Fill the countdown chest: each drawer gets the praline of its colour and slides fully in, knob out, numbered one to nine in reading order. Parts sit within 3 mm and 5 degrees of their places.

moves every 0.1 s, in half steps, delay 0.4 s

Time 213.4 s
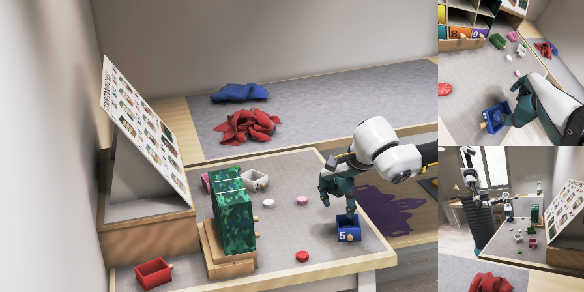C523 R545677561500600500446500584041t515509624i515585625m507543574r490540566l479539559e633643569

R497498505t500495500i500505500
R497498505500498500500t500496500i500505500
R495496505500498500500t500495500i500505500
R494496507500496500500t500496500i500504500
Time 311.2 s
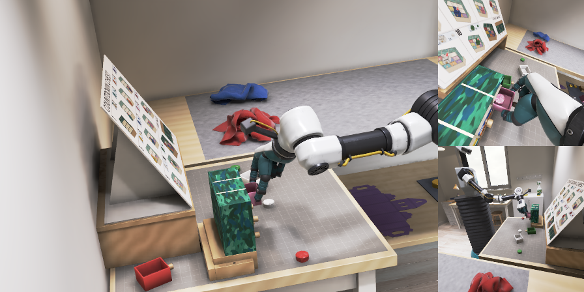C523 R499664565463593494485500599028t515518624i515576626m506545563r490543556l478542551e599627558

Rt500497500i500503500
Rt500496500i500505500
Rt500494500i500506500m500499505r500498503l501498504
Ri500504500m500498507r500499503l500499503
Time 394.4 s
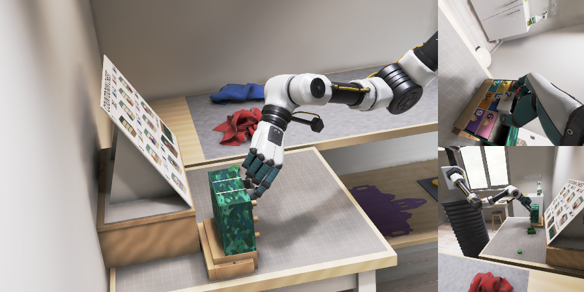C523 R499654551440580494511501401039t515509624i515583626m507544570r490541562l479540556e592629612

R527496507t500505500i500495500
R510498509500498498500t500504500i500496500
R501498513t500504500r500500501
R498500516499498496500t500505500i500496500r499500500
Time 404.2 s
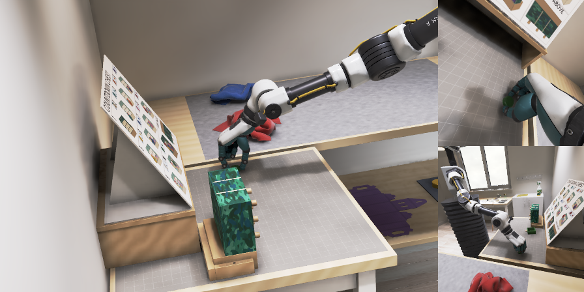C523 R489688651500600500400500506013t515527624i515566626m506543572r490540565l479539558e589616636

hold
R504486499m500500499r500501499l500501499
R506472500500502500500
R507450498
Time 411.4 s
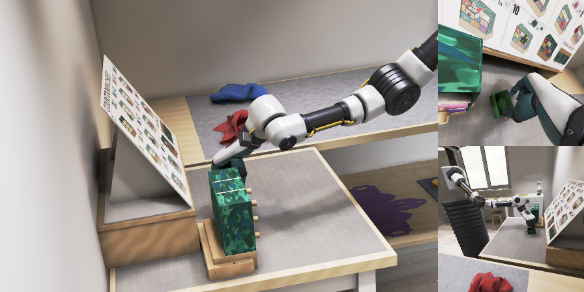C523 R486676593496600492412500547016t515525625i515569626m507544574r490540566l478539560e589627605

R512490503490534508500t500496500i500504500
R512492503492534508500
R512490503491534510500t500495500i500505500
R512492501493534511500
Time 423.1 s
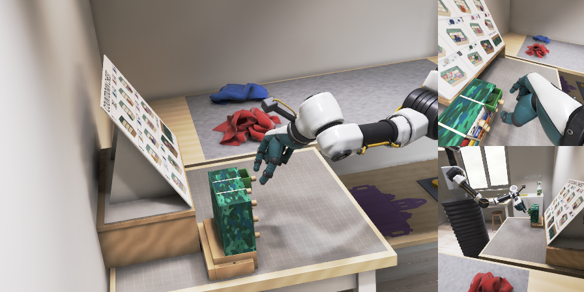C523 R504654568451587493485499599030t515516624i515578625m506544574r490540566l479539559e600634581

R495498511501500488500t500501500i500501500m500500501r500500502
R493498504500500492500t500506499i500494499r500499500
R491496502t500501500i500502500r500500501
R492496500t500499501i500502501
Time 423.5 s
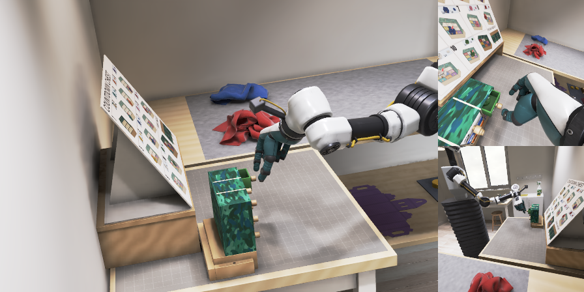C523 R504655572463593495485500599024t515519624i515572625m507544574r490541565l479539559e596631582

R490496499
R490494499t500499500
R490494499
R490496499
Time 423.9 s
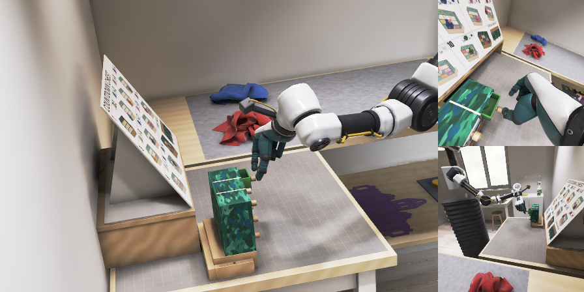C523 R502655573466594495485500599019t515523624i515570625m507544574r490540566l479540559e594629581

R490496498
R490496498
R493496496
R495496497
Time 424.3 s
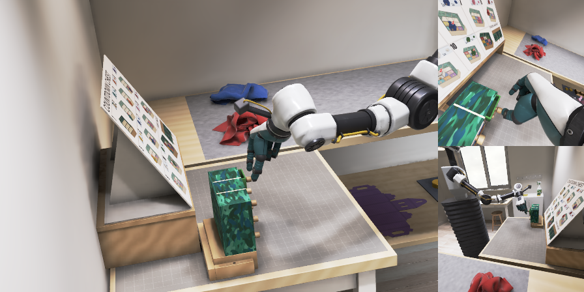C523 R499655572466594495485500599022t515521624i515573626m507544574r490540566l479540559e592627580

hold
R502496499
hold
hold
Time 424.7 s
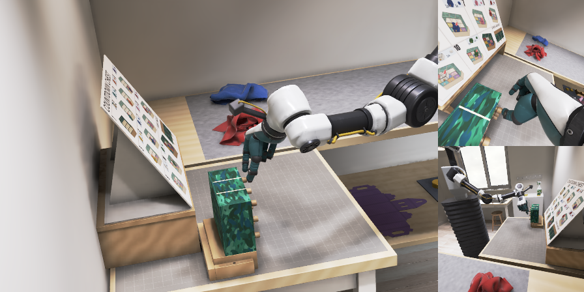C523 R497655572466594495485500599022t515521624i515573626m507544574r490540566l479540559e590625579

R512494501t502499501
R522490501502502500500t502498501i500501500
R538484505
R550480506t500497500i500503500
R558478508
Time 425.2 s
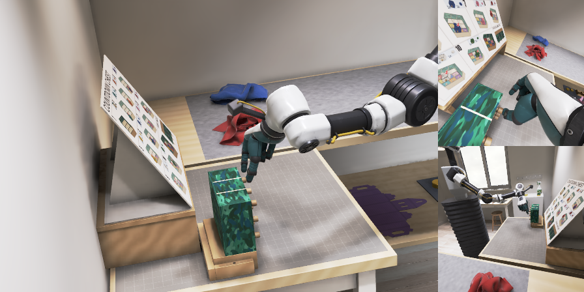C523 R497655572466594495485500599022t514521624i515573626m507544574r490540566l479540559e591625579

R558478506t499496499i499504499
R560476507i500503500
R558476506t500496500i500504500
R556478508t500496500i500504500
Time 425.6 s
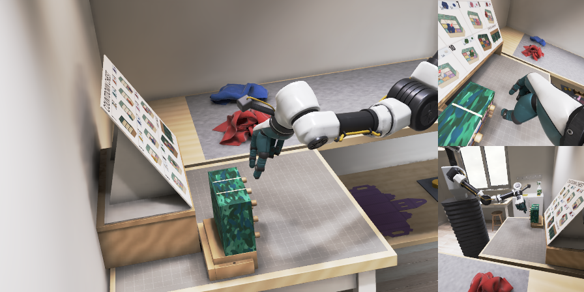C523 R506652573466594496486500599026t515518625i515575626m507544574r490540566l479540559e596631582

R550480506t500496500
R538484505i500502500
R524488502
R514494501
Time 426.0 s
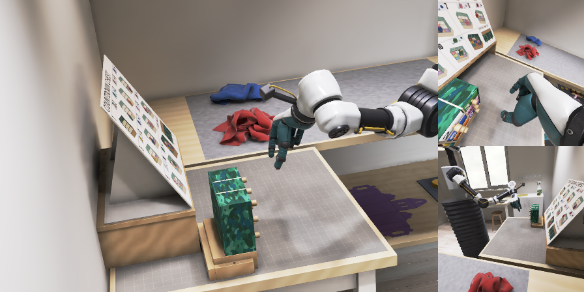C523 R517647575466594495486500599033t515514624i515580626m507544574r490540566l479540559e602636586

hold
hold
hold
hold
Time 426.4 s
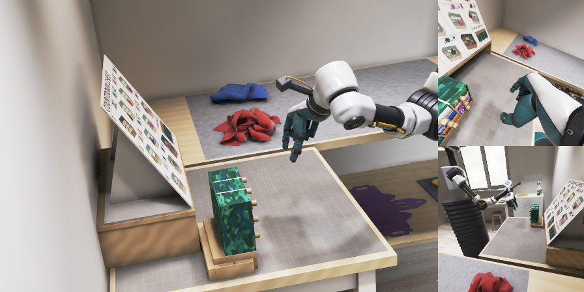C523 R523646575466594496486500599036t515512624i515582625m507544574r490540566l479540559e604638587

hold
hold
hold
hold
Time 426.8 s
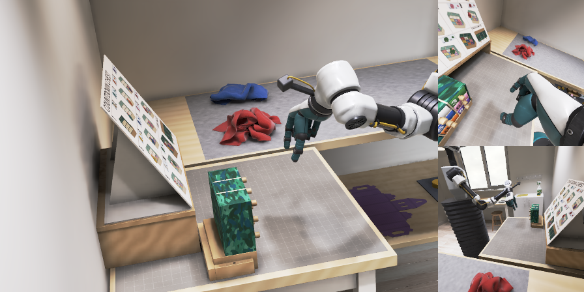C523 R523646575466594496486499599036t515512624i515582626m507544574r490540566l479540559e604638587

hold
hold
hold
hold
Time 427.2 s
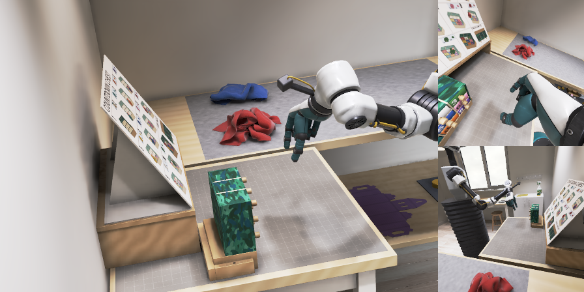C523 R523646575466594496486499599036t515512624i515582626m507544574r490540566l479540559e604638587

done
